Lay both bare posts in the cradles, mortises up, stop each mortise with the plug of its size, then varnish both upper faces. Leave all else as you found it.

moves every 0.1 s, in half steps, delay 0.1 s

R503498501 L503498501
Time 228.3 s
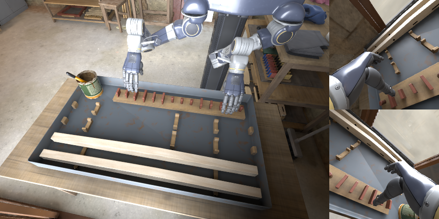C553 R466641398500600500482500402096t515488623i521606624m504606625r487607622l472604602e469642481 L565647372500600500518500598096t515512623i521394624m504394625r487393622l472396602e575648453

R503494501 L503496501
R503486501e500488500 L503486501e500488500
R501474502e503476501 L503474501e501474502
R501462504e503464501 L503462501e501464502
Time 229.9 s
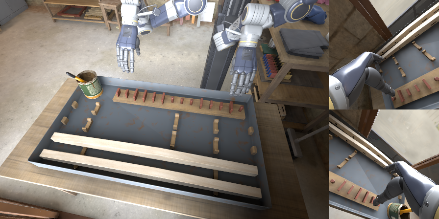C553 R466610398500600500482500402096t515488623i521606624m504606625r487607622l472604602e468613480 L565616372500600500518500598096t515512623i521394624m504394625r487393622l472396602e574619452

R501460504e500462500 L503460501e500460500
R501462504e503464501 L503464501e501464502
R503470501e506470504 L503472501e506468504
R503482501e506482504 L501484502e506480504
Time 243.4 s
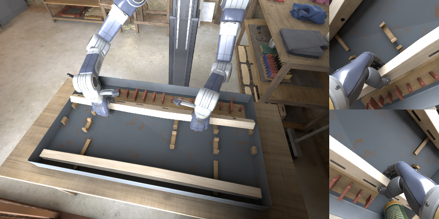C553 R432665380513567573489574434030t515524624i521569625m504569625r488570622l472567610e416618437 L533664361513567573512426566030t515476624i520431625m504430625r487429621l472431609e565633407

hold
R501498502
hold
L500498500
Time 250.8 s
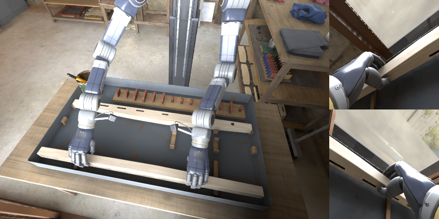C553 R420667312495595470484470406030t515523624i521568625m505569625r488570621l473567609e424622430 L522667294495595471516530594030t515477624i521432625m504431625r487430621l472433609e569631403

R508472540522500495500e477482501 L508470540523498497500
R509484550533500495500 L509482550533498495500
R511490558543500494500 L510490556543500494500
R512492562548500491500 L511490560548500491500
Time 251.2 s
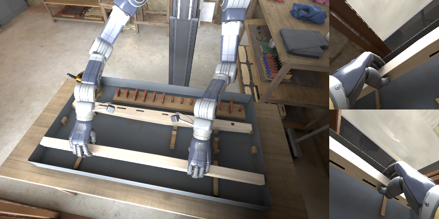C553 R422662322498599490483490402030t515524624i522568625m504569625r487571621l473567609e420619432 L524662304499600490517510598030t515477624i521432625m504431625r487430621l472433609e569631402

R513494564550500491500 L513492564549498493500
R512496566550500491500 L511496565551498492500e497476465
R512498566551500492500 L511500565551500492500e494474464
R513502564551500492500 L511502565551500492500e489474468
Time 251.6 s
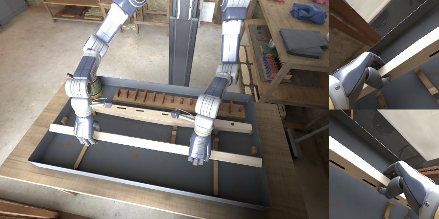C553 R425662338505596527484528405030t515524624i522569625m504569625r487571621l473567609e416614427 L527662320505596528517472594030t515477624i521432625m504431625r487430621l472433609e569627396

R511506558551500492500 L511506558550498491500
R510508552550502491500 L509508550550498491500
R509510537546502492500 L506510536546498492500
R507512523538500493500 L505512524538498493500
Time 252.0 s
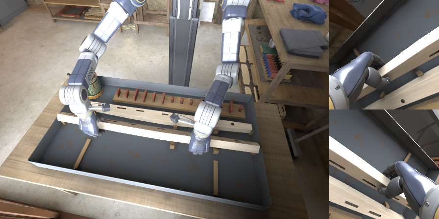C553 R427663351511578561486562423030t515524624i522569625m504569625r487571621l473567609e417608420 L529663333511578561514438577030t515476624i521432625m504431625r487430621l472433609e566621389

R505510513526500496500 L503510514526498496500
R502504506514500498500 L500506506516498498500
R501498504506500500500
R503498503
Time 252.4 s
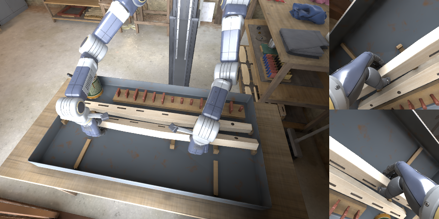C553 R427665354513566574489575435030t515524624i522569625m504569625r487571621l473567609e422604411 L529665335513565575511424564030t515476624i521432625m504431625r487430621l472432609e562615383

hold
Ri498481494l501498500 Lr500504499
hold
R503500501 L501502502
R503504501 L501506504500498500500
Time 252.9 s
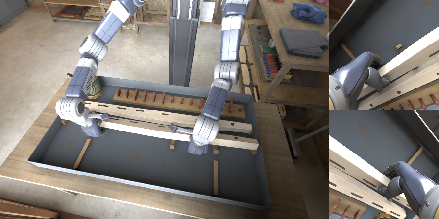C553 R427665354513566574489575435030t515524624i520569625m504569625r487571621l473567609e422604410 L529665335513565574511424564030t515476624i521431625m504431625r487429621l472432609e562615383

R503512501501500502500 L503512503
R503518501 L503518501
R503520501 L501520502
R501518502 L501518504
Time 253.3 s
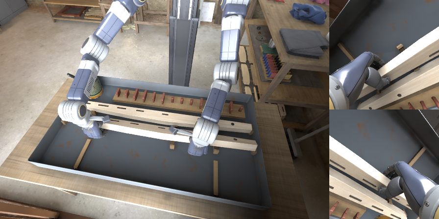C553 R427669353513565575489576435030t515524624i520569625m504569625r487571621l473567609e423604410 L529669336513565575511424564030t515476624i521431625m504431625r487429621l472432609e561615384

R501514504 L501512502
R501508504t503528491i500485496m500492497r501497500 L501510504t503472491i500515496m500508497r500503500
R502504506498500501500t501510498i500495499m500497499r500499500l500499500 L502504506498498501500t501490498i500505499m500503499r500501500l500501500
R503502507496500501500t500499500i500501500m500501500r500501500l500501500e492500507 L503502507496498501500t500501500i500499500m500499500r500499500l500499500
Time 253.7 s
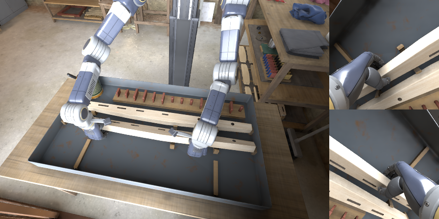C553 R427672353513566574489575435031t515523624i520569625m504570625r488571622l473567609e424605410 L529672336513566574511425565031t515477624i521431625m504430625r487429622l472432609e561616384

R504502511496500501500t500498500i500502500m500502500r500502500l500502500 L503504512496498500500t500502500i500498500m500498500r500498500l500498500
R503504514496502501500i500501500m500501500r500501500 L504508516496500500500t500500499i500499500m500499500
R504506516496502501500t500499500i500501500m500501500r500502500l500502500 L505508517496500501500t500501500i500499500m500499500r500498500l500498500
R502506516496500501500t500493500i500505500m500505500r500506500l501507500 L505508517496498501500t500507500i500495500m500494500r500494500l500493500
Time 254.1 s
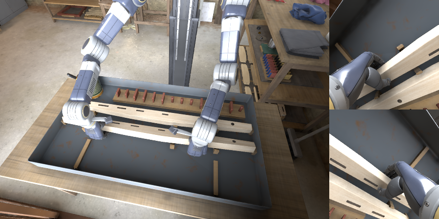C553 R428673354512569572488573432037t515521624i520573626m504573626r487574622l472570609e422607413 L530673336512569571512428568037t515480624i521427626m504427626r487426622l472428609e563619387

R502504516496500501500t501489499i500511499m500511499r500509500l501510500 L505508517498498501500t501511500i500489499m500489499r501491500l501490500
R502502514496502500500t501494499i500507499m501507499r500507499l500509500 L503504514498498501500t501506500i500493499m501493499r501493499l501493500
R500498504t500495500i501508499m501510499r500510499l501512499 L502500506t500505500i500491499m500493499r501490499l501492500
R500496496i501505500m500503500l501510499 L501498497t500501500m500499500r501492499
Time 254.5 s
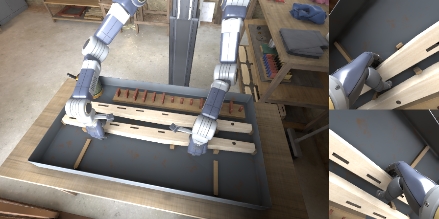C553 R428675356512571570488571430056t515512624i520584625m504582625r487584621l473582609e421609416 L530675338512570570512429569055t515488624i521416625m504418625r487417622l473418609e564621389

R498496486t500499500m500499500l500505499 L499496487500500500500r500495500l501495500
R498494479t500501500r500499500l499498500 L498494479r500502500l500499500
R497490477498500501500i500496500r500494501l499495501 L497490477498500501500i500502500r500506501l499502500
R498482479494500502500i500494500m500498500r500493501 L497482477494500500500i500505501m500502500r500506500
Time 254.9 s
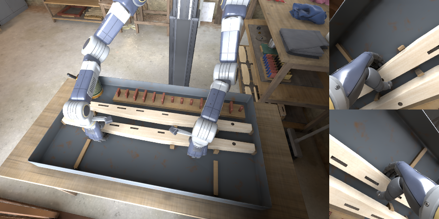C553 R427674352512571570488571430060t515511624i521588625m504583625r487589621l473587609e422607413 L529674335512570570512429569060t515489624i521412625m504416625r488412621l473413609e562619387

R498468486488500503500 L498470484488500503500i500505501
R499454492482500503500 L499456492482500503500
R500446500476500503500 L502446499476500503500i500502500
R500442506470500506500 L502440506467500505500
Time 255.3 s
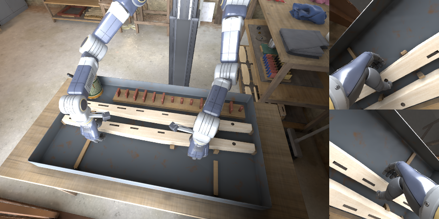C553 R427665348510580559487560421056t515512624i521583625m504582625r487583622l472585609e418607417 L528665330510580560513439578056t515489624i521417626m504418625r488417621l472415609e565620388

R503442512464500506500e467520563 L503442514464500506500
R505446517462500507500 L505448517464500506500
R505456524464500506500 L505458524464500506500
R508466529465500505500 L507466527464500506500
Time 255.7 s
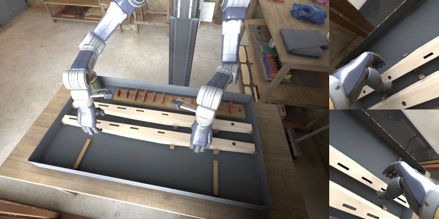C553 R427655350506593537484538409056t515512624i521583625m504582625r487583622l472585609e413611428 L529655332506592538515462591056t515489624i521418625m504418625r488417621l472415609e568627396

R509474529467500505500 L508476529468500506500
R509482527472500505500 L505482528472502505500
R506488521480500504500 L505490522479502502500
R504494516486500502500 L504494516487500501500
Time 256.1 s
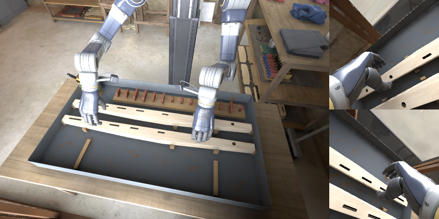C553 R428650355502599515483515403056t515512624i521583625m504582625r487583622l472585609e415620445 L530650338503599514517485597056t515489624i521418625m504418625r488417621l472415609e571635410

R503498507
hold
hold
R501498502
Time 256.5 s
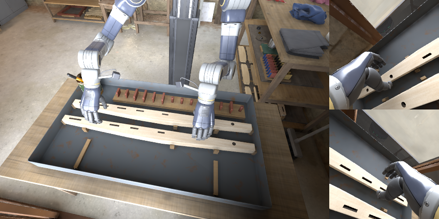C553 R428650356502599510483510402056t515512624i521583625m504582625r487583622l472585609e417623449 L530650338502599511517489598056t515489624i521418625m504418625r488417621l472415609e572636414

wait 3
R501498502
hold
hold
Li500499500m500499500
Lt500505501i501493501m500496501r500507499l500502501
Lt500514501i501488501m501488501r500523490l502517499
Lt500520499i502481499m502481500r501540467l506541484
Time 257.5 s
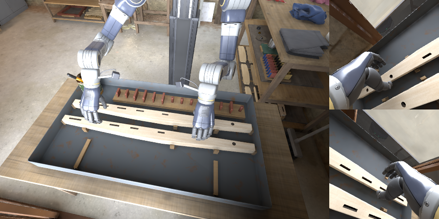C553 R428650356502599510483511402056t515512624i521583625m504582625r487583622l472585609e417622449 L530650338502599511517489598059t515490624i521416626m504417625r488418621l472415609e572636414

Lt500517498i502484498m502481499r502534453l506543461
Lt500510498r502516461l504524457
Li501496499r501503479l500506469
Ll500500490
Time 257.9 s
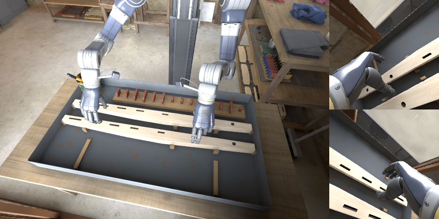C553 R428650356502599510483511402056t515512624i521583625m504582625r487583622l472585609e417622449 L530650338502599511517489598096t515511623i524395625m506395625r490460575l479462573e572636414

Lr500500497l501500498
Lr500500498l501500498
Rt500496501i500504502m500502501r500497499 Ll500499497
Rt500488501i501513501m500509501r501482492l501489500
Rt500481500i502516501m501517501r501465475l504469491
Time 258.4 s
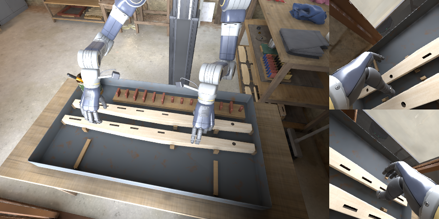C553 R428650356502599510483511402061t515509625i521586626m504583626r487580621l472584609e417622449 L530650338502599511517489598096t515512623i524394624m506394625r490460566l479461560e572636414

Rt500481499i502514499m502520500r502463453l507455468
Ri501510498m502515499r504478455l505469456
Rr501494473l503489463
Rl501499484
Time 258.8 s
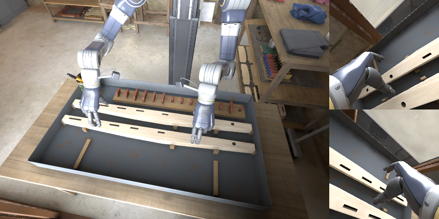C553 R428650356502599510483511402096t515490624i523602625m506604626r490540576l479539579e417622449 L530650338502599511517489598096t515512623i524394624m506394625r490460566l478461560e572636414

Rr500500498l501500497
Rr500500498l500500498 B498501500
Rl500500498 B488504501
R503496503 B474508502
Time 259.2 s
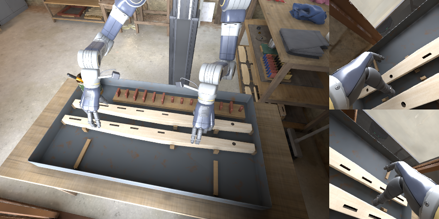C553 R428650356502599510483511402096t515488623i523605624m506606625r490540567l479538563e417622449 L530650339502599511517489598096t515512623i524394624m506394625r490460566l478461560e572636414

Rl500500498 B461512502
B456513502
B459512502
B470509502
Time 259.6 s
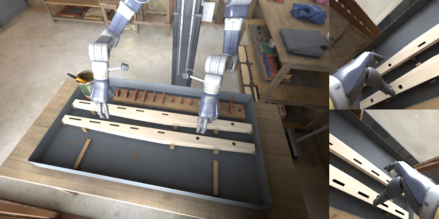C553 R437649371502599510483510402096t515488623i523605624m506606625r490540566l478539560e424623463 L539650353502599511516489598096t515512623i524394624m506394625r490460566l478461560e580636429

L496506491500500500500 B486504501
hold
hold
R497502499
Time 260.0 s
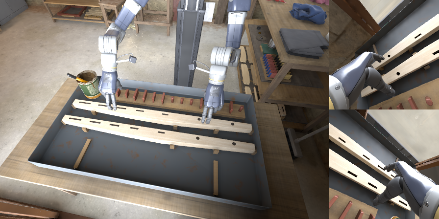C553 R441649378502599510484510402096t515488623i523605624m506606625r490540566l478539560e428622470 L543650361502599510516490598096t515512623i524394624m506394625r490460566l478461560e584636437

hold
hold
hold
hold
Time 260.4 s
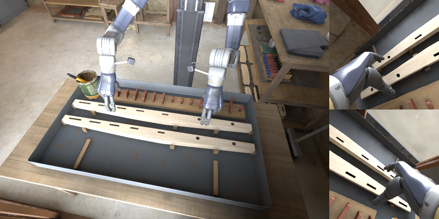C553 R440649377502599510484510402096t515488623i523605624m506606625r490540566l478539560e428622470 L542650360502599510516489598096t515512623i524394624m506394625r490460566l478461560e583636436

hold
hold
R505508507500494500500t500502501i500497501m500498500 L500508506500502500500t500498501i500502501m500503500
R511520511498488501500t500510501i500489501m500489500 L499520513498504501500t500490501i500511501m500511500
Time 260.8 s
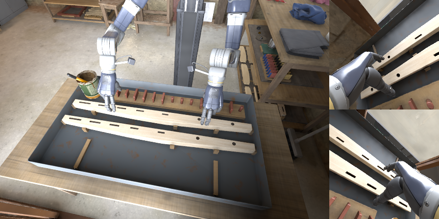C553 R440650377502599510484511402096t515488623i523605624m506606625r490540566l478539560e428622470 L542650360502599511516489598096t515512623i524394624m506394625r490460566l478461560e583636436

R518532517497478499500t500511501i500488501m500488500 L497532520498510501500t500489501i500511501m500512500
R522536523497466499500t500513501i500490500m500488500 L495534526498514501500t500487500i500512500m500512500
R526526526497460499500t500512500i500491499m500488500 L493524531496516501500t500488500i500511500m500512500
R531512528497456497500t500512500i500490500m500488500 L491510536496518501500t500487500i500512500m500512500
